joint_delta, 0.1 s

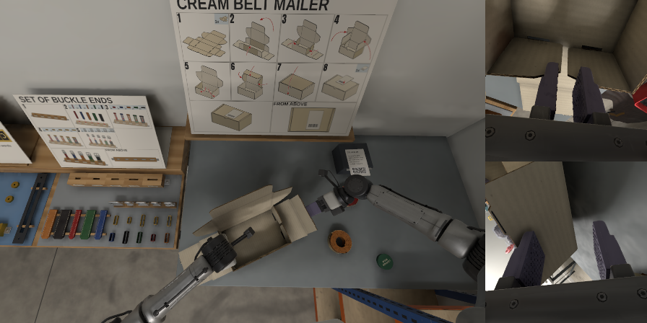R joints 11 56 -54 92 107 -57 -15, 300 -276 96, -21 72 -66, 18 -63 -75, 54. L joints -4 19 -56 113 7 -95 -16, 207 54 84, 0 -1 -100, -96 -27 0, 19. Torso joints 584. Base. Head -8 69. Camera 215 -8 887, 36 -5 -93, -14 -99 0

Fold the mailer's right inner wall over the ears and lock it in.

R495496496541488516535522 L500501499493497506500501 B500500500
